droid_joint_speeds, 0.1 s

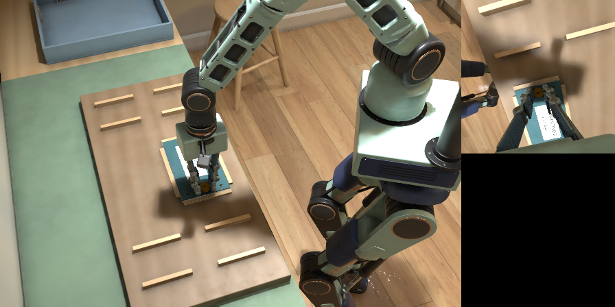R joints -41 35 -16 115 18 32 70, 419 203 61, 0 1 -100, 85 52 0, 23. Torso joints 388. Camera 204 962 1052, 13 -65 -75, -98 -20 0

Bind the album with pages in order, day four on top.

[-0.41, 0.09, -0.50, 0.02, 0.53, 0.09, 1.63, 0.92, 0.000]
